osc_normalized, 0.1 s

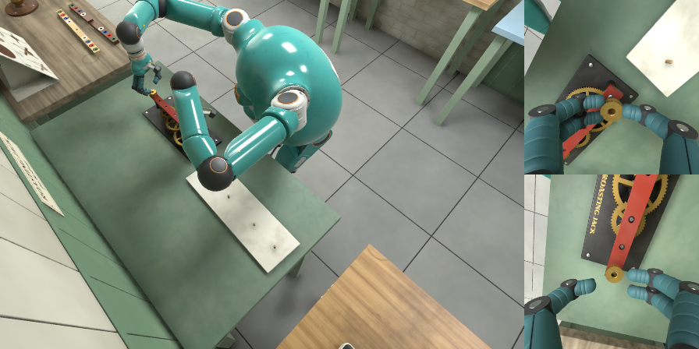R 466 -188 115, 0 0 -100, 75 66 0, 38, tips 0 -28 130, 12 27 131, -12 27 130. L 367 89 102, 1 0 -100, 54 84 0, 19, tips 0 21 129, 12 -16 131, -12 -16 131. Base. Camera 412 799 956, -19 -47 -86, -92 39 0

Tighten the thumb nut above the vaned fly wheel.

[0.000, 0.000, 0.000, 0.000, 0.000, 0.000, 0.40, 0.000, 0.000, 0.000, 0.000, 0.000, 0.000, 0.000, 0.000, 0.000, -0.005, 0.002, -0.010, 0.000, 0.000, 0.000, 0.93, 0.000, 0.000, 0.000, 0.000, 0.000, 0.000, 0.000, 0.000, 0.000, 0.000, 0.000, 0.000]
